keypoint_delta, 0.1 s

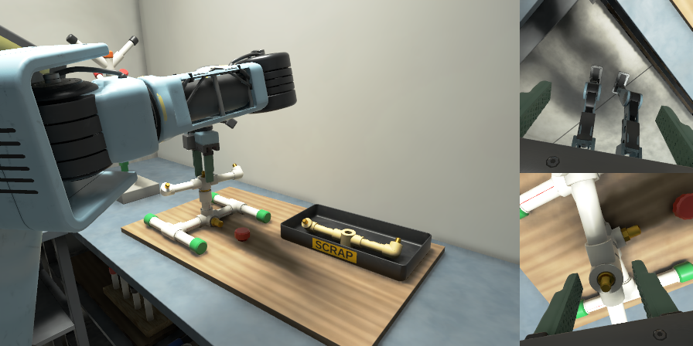R -159 277 897, -1 100 0, 57 1 -82, 53. L -518 182 754, 0 100 0, 99 0 -17, 110. Base. Camera 1235, -1 30 96, 100 4 0

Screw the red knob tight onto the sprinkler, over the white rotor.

R503467496498500503505500497 L500500500
